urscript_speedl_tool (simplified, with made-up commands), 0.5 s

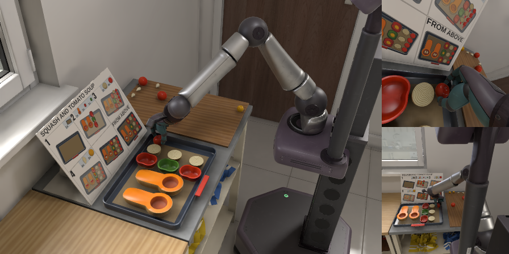R -111 1042 1217, 0 100 0, -62 0 78, 22, tips 15 21 124, 15 71 125, 6 44 68, -9 41 61, -21 40 56. Base. Camera 1080, 1 63 78, 100 -1 0

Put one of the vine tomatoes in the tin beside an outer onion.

speedl(in_tool([0.002, 0.001, 0.002, 0.00, 0.00, 0.00]), a=5)
rq_move(183)
set_thumb([0.000, -0.015, 0.001])
set_index([0.000, 0.014, 0.002])
set_middle([0.000, 0.000, 0.000])
set_ring([0.000, 0.000, 0.000])
set_little([0.000, 0.000, 0.000])
set_base([0.000, 0.000, 0.000])
